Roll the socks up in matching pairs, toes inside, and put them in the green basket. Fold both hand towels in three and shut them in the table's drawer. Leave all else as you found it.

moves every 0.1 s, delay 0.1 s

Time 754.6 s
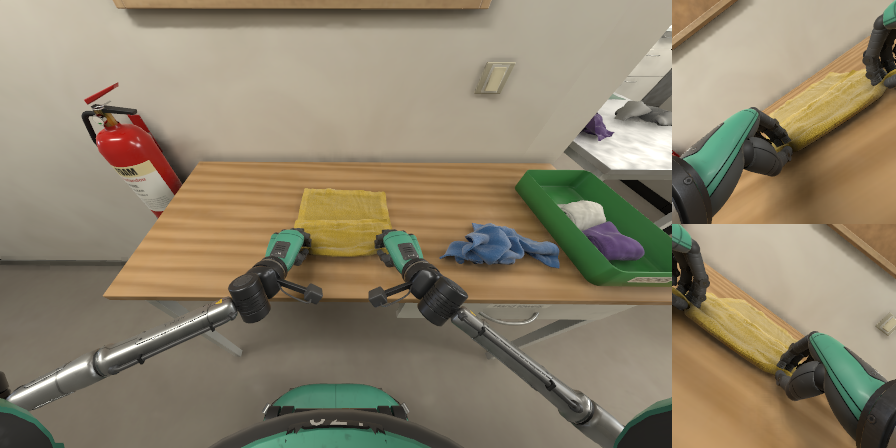C549 R530621329483586548488450586002t517543621i520560625m504560625r487557622l472558609e602593224 L481621331517586547487550414002t517456620i521439625m505439624r488442621l472441609e396585244 E500543

Rt500512496i500489496r500499500 L500501501i500511496m500506498l500501500
R500501501t500512495i499488496r500499500l500499500 L500501501t501489495i500512496r500501500
Rm500494498r500499500
Rt500512495r500498500
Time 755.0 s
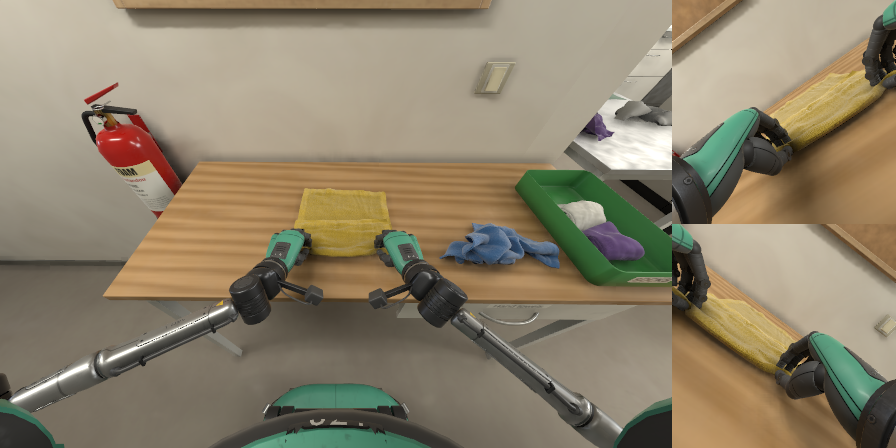C549 R530621329483586549488449585002t518544621i521560625m504560625r487556622l472557609e601593224 L481621331517586548487550414002t517456621i521439625m504439625r488443621l472442609e396585244 E500543

Rl500499500 Lm500506498
Rt500513495i500487496m500493497 L500501501
R500502501 L500502501
Lr500501500
R500501500t500514494m501493497l500499500 L500501501
Rr500498500
R500502501
L500502501
hold
R500501500m500493497
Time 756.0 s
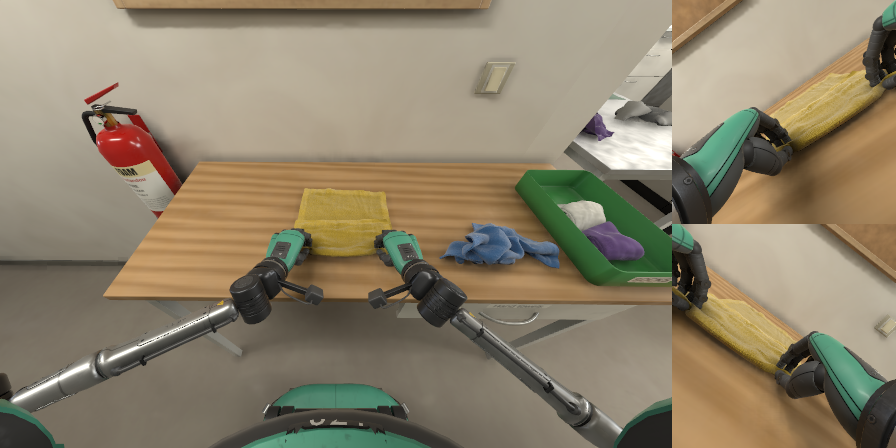C549 R530621330483586549488449585002t518544622i521560626m504559625r487554622l472555609e601593224 L481621331517586548487550414002t517456621i521439625m504440625r488444622l472442609e396585244 E500543

L500501501
hold
Ri500486495
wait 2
R500496500498500500500 L499496499498499500500
R501491498495500500500 L499490497496499500500
R501485495493500500500 L499485494493500501500t500488495
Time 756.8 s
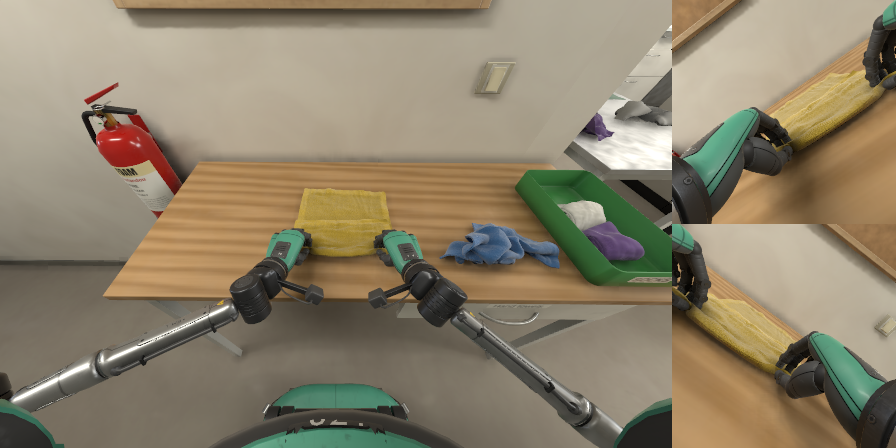C549 R530621329483586548488450586001t518543622i522560626m504559625r487554622l472555609e601593224 L481621331517587547488549414002t517456621i521439625m504440625r488444622l472442609e396585244 E500543

R500481493490501499500 L499481491491500501500l500501500
R500481490488501498500i498487495m501493497 L499481487488500502500
R500483488487500498500 L499483484486500502500
R501484487486500498500 L500484484486500502500
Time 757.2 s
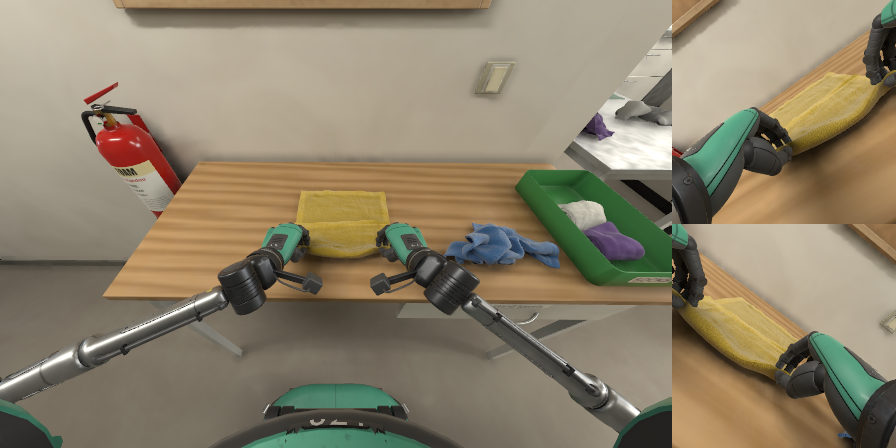C549 R530614325485592535488463592001t518543622i522560626m504559625r487553622l472555609e605590230 L481614327516592535488537408002t517456621i521439625m504440625r488444622l472442609e394582247 E500543

R501483488485500498500 L500483485486500502500
R500482490485500499500 L500482487485500502500m500506498
R499481493484500499500 L501481489484500502500r500501500
R499481495484500499500 L501482491484501502500e506494521
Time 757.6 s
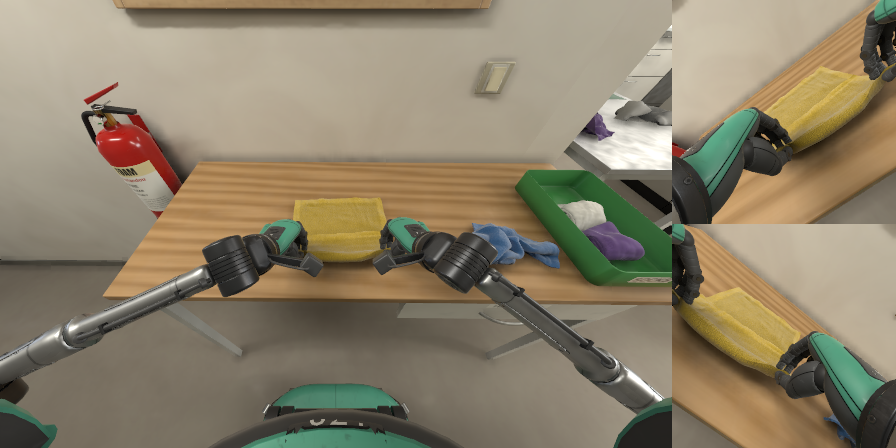C549 R531607319487598515487483598001t517543622i521559626m504559625r487553622l472555609e606588238 L480607319513598515487517402002t517457621i521439625m504440625r488444622l472443609e394579252 E500543

R500482496486500499500 L500483493486501501500i499512496
R500486497489500499500 L500486495489500501500t501486494
R500490498492500499500 L500489497492500501500
R500494499 L500494498
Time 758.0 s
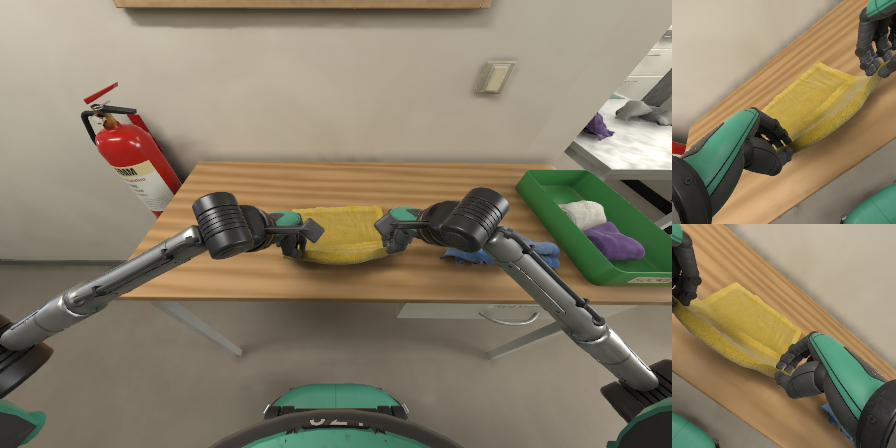C549 R530600316488599495487504599001t517543622i521559625m504558625r487553622l472555609e602588248 L481600315511599495486496401002t517457622i521440625m504441625r488445622l472443609e397577259 E500543

Lr500501500l500501500
Rt500516493
hold
hold
R499501492497500500500 L500501494497500500500
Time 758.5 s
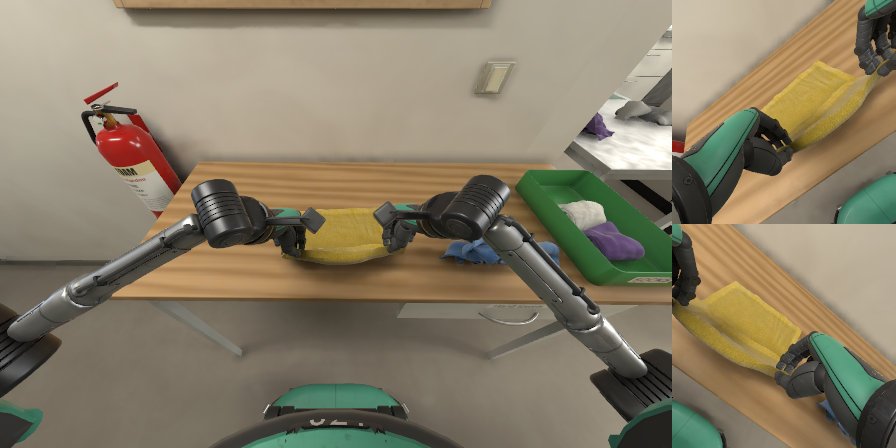C549 R531599316489599491487507599001t517543622i521559625m504558625r487553622l472555609e601588251 L481599314511599491486493401002t517457622i521440625m504441625r488445622l472444609e397577261 E500543

R499501483494500499500 L499501488494500501500
R499501480491499499500 L499501487491500501500
R498501483489499499500 L499500490489500501500
R498499496490500499500 L499499499490499502500
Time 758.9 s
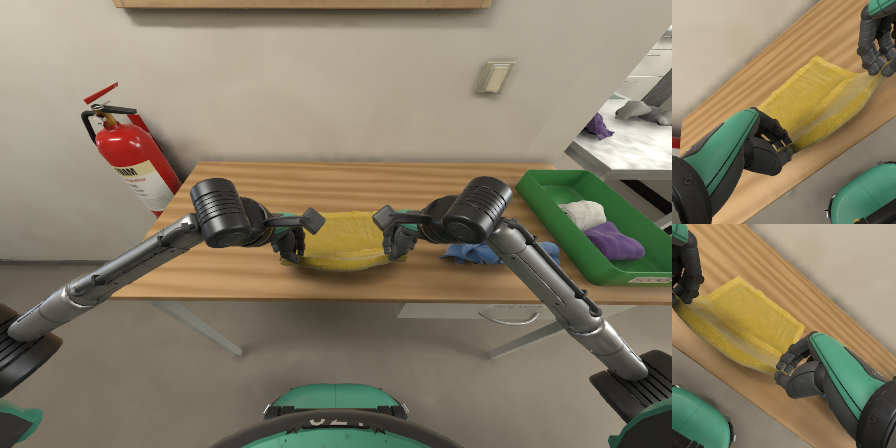C549 R530599310490598483486515598001t517542622i521559625m504558625r487553622l472555609e600588250 L480599310510598484486485402002t517458622i521440625m504441625r488445622l472444609e398577261 E500543

R498496508492500499500e492496519 L498496509492500502500
R499493519493500499500e496487527 L498494519493500501500m501505498
R499491526494500499500e500479531 L499492525494500501500t501485494
R499494528494500499500e499479529 L499493527494500501500
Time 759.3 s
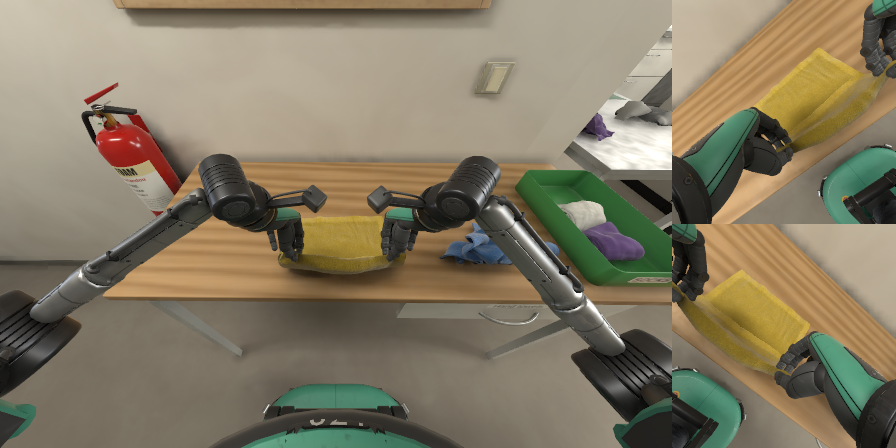C549 R529598312491595471486528595002t517542622i521559625m504558625r487553622l472555609e598586258 L480598313508595471487472405002t517458622i521440625m504441625r488445622l472444609e402576266 E500543

R500497527495500499500e494486523 L498496526495500501500
R500499526495500499500 L498499524495500501500
R499500524495500500500 L499501523496500501500
R499501522496500500500 L499502522496500501500
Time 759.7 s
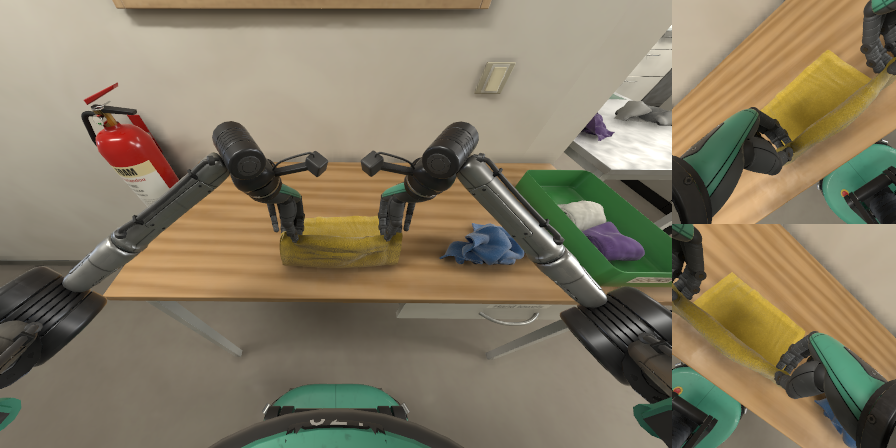C549 R529596323493593463486536592002t517542622i521559625m504558625r487553622l472555609e595580269 L479596323507592462487464408002t517458622i521440625m504441625r488445622l472444609e407574274 E500543

R499502520497501500500 L499502519496500500500
R500502516498501499500 L500501515497500500500
R500501511498500499500 L500501511
hold
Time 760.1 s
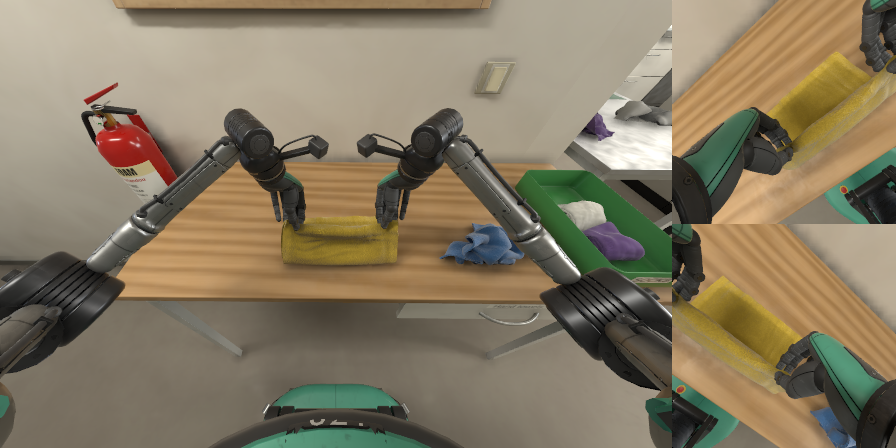C549 R529597332493590457487542590002t517542622i521559625m504558625r487553622l472555609e590578275 L479597332507590457487458410002t517458622i521440625m504441625r488445622l472444609e412573278 E500543

R500500501 L499500501
hold
hold
hold
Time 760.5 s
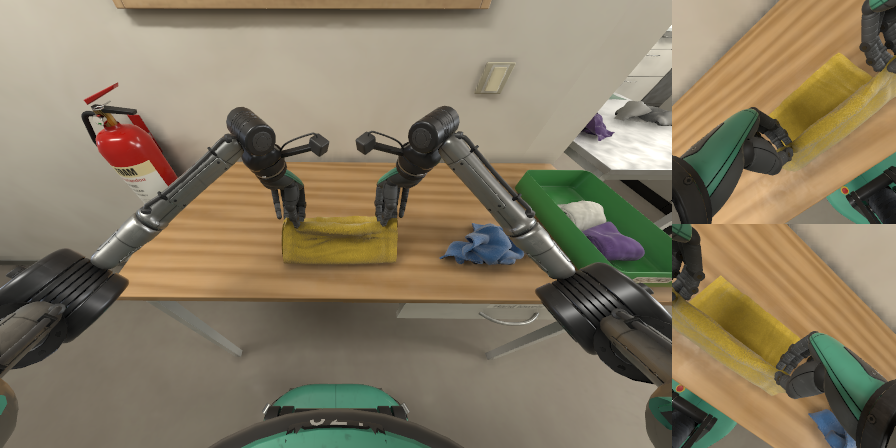C549 R529597333494590456487543590002t517542622i521559625m504558625r487553622l472555609e589577276 L479597333506590457487458410002t517458622i521440625m504441625r488445622l472444609e413573279 E500543

hold
L500500501
R499501504499500500500 L500501504498500500500
R499503509498500500500 L499503508497500501500
R499506514497500500500 L498505513497500501500
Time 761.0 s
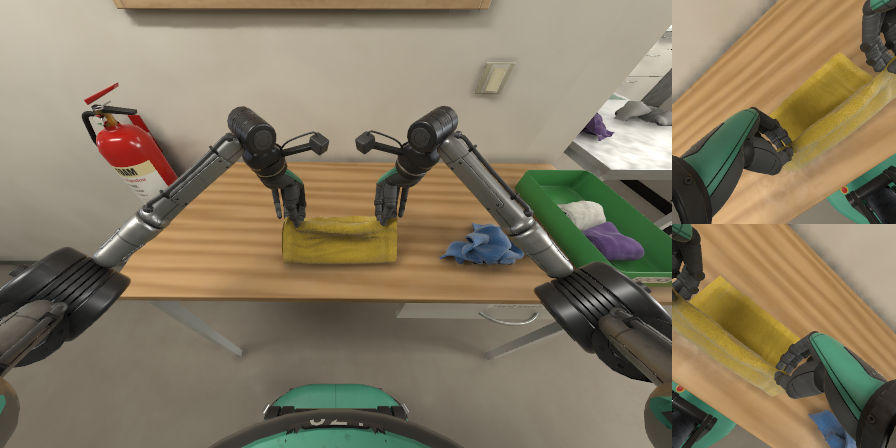C549 R529597334494589456487543589002t517542622i521559625m504558625r487553622l472555609e589577276 L479597334506589455487456411002t517458622i521440625m504441625r488445622l472444609e413573279 E500543

R499507517496500499500 L498507516496500501500
R499508518496500499500 L498508517495500501500
R498509517496500499500 L499509516496500501500
R499510516496501499500 L498509516496499501500
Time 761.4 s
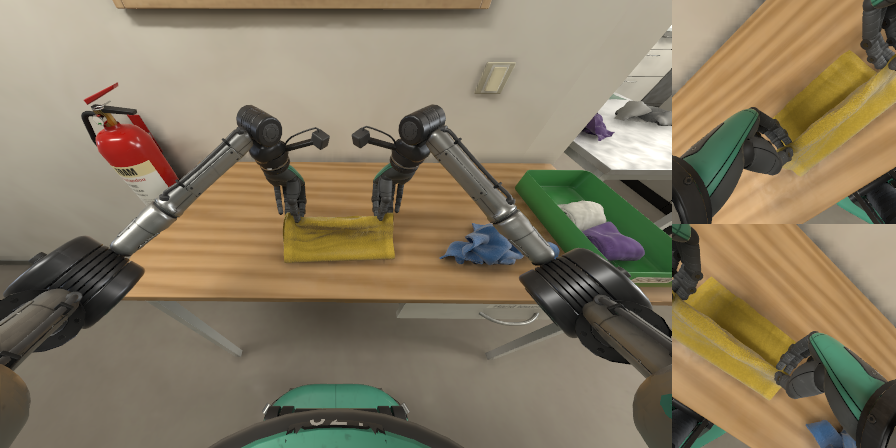C549 R528601341495586450487549586002t517542622i521559625m504558625r487553622l472555609e584575280 L478601341505586449488450414002t517458622i521440625m504441625r488445622l472444609e417571282 E500543

R499509516496501499500 L498510515496499501500t501484493
R499510516496500499500l501499500 L498510515496500501500
R499511516496500499500m500494498 L498511514496500501500
R499512515496500500500 L499512514496500501500
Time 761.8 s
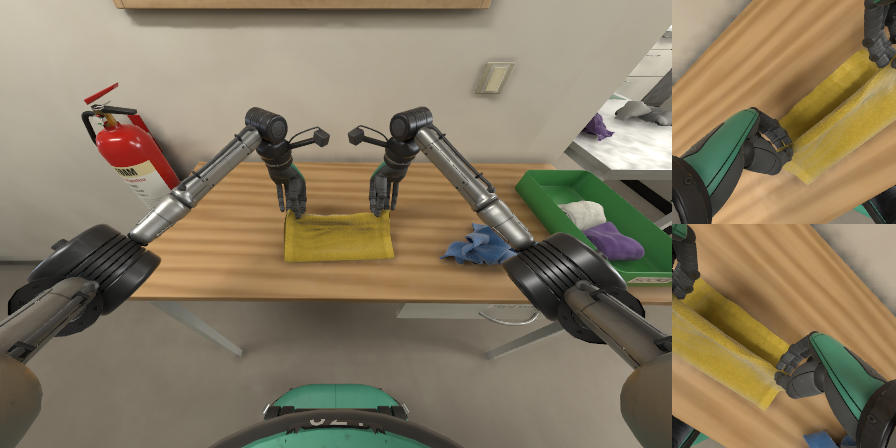C549 R527605348496583444488555583002t517542623i521558625m504558625r487553622l472555609e578572285 L477605347504583444489444418002t517458622i521440625m504442625r488445622l472444609e423569286 E500543

R499513514496500500500 L499512513496500501500
R499513514496500499500i500487496 L498513513496500500500
R499514513496500499500 L498513513496500500500
R499513512496500499500m500493498r500499500 L499513511496500501500
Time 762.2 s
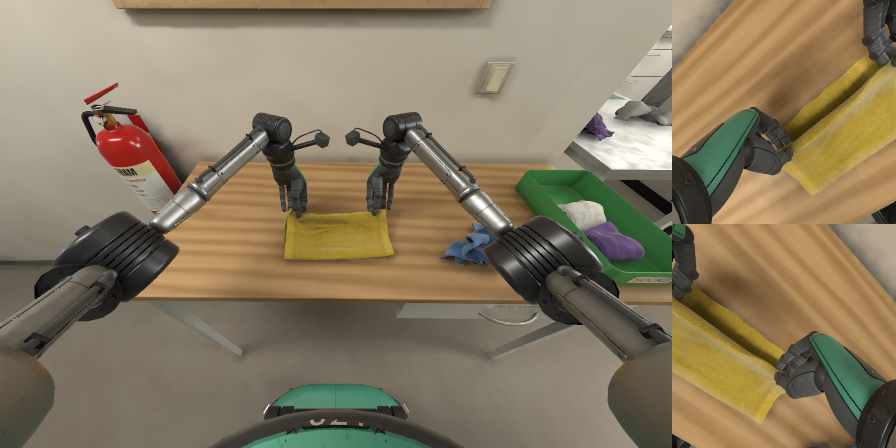C549 R527611354496579438489561578002t517541623i521558625m504558625r487553622l473554609e571569289 L477611353504578438489439422002t517458622i521440625m504442625r488445622l472444609e429567290 E500543

R500512511497500499500t500518492m500493497 L499512510497500501500
R500509508498500499500l500499500 L499510507498500501500m500506497
R500507505t500519492i499487495r500499500 L499506505498500501500
R500503502499500500500 Lm500505498
